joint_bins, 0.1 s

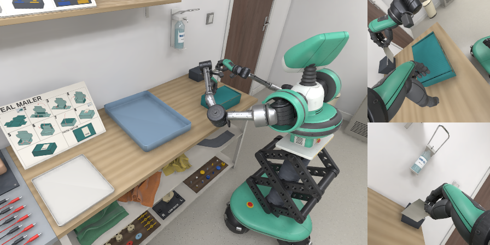R joints 57 26 -42 99 -16 -51 56, 722 -98 966, 77 2 -63, 63 3 77, 0, tips 15 44 122, 21 55 124, 4 56 125, -12 50 120, -27 54 109. L joints 77 32 -43 85 81 -98 -39, 566 139 908, -4 18 -98, -16 97 18, 72, tips 15 -3 124, 21 -90 126, 4 -90 125, -13 -91 121, -28 -92 108. Torso joints 165. Base. Camera -244 1136 1643, 57 -55 -61, -66 -75 5

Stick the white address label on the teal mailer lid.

121 127 125 143 117 116 129 0 128 128 128 128 128 128 128 128 128 128 128 128 128 128 128 128 128 128 128 128 128 128 190 128 128 128 128 128 128 128 128 128 128 128 128 128 128 128 128 128 128 128
